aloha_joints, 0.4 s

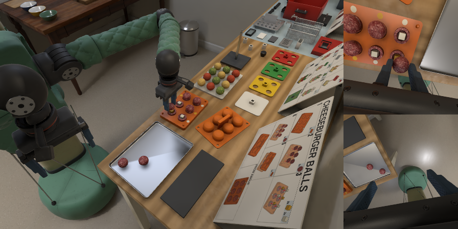R joints 116 22 -86 102 -63 98 -97, 636 78 1139, 0 0 -100, 0 -100 0, 110. L joints -23 92 36 130 100 -99 52, 515 489 933, 0 -1 -100, 20 -98 1, 35. Torso joints 489. Base. Camera 1010 108 1579, -52 41 -75, 65 76 -4
[-0.398, 1.599, 0.629, 2.261, 1.739, -1.719, 0.916, 0.32, 2.027, 0.384, -1.503, 1.780, -1.108, 1.705, -1.699, 1.00, 0.489, 0.000, 0.000, 0.000]

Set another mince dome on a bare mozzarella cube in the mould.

[-0.362, 1.438, 0.651, 2.222, 1.639, -1.872, 0.795, 0.29, 2.027, 0.386, -1.503, 1.781, -1.108, 1.705, -1.701, 1.00, 0.489, 0.000, 0.000, 0.000]
